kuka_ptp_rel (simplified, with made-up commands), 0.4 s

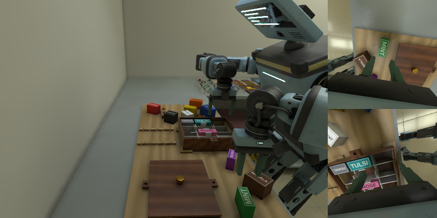R joints 112 26 -86 127 91 -93 12, 340 -63 124, 0 1 -100, -100 3 0, 92. L joints 119 77 -91 121 93 -93 128, 400 379 141, 1 0 -100, 99 -11 1, 40. Torso joints 435. Base. Camera 663 809 511, -5 -92 -39, -100 5 2

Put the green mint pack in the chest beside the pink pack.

R: PTP_REL {A1 -1.43, A2 16.46, A3 0.45, A4 -2.42, A5 -1.11, A6 0.12, A7 -13.11}
L: PTP_REL {A1 -0.03, A2 0.12, A3 -0.01, A4 -0.04, A5 -0.01, A6 0.05, A7 -0.16}
